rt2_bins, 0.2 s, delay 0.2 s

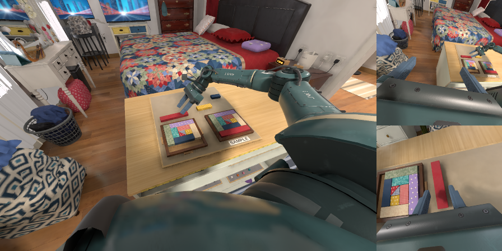R 560 -263 858, 11 66 -75, 99 -16 0, 46. L 222 295 1209, 85 -29 -45, -33 -94 -1, 110. Base. Head -30 46. Camera 99 -40 1259, 60 -35 -72, -50 -87 0

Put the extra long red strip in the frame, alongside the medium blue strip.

0 130 140 123 128 128 128 149 128 128 128 128 128 128 0 128 128 128 128 128
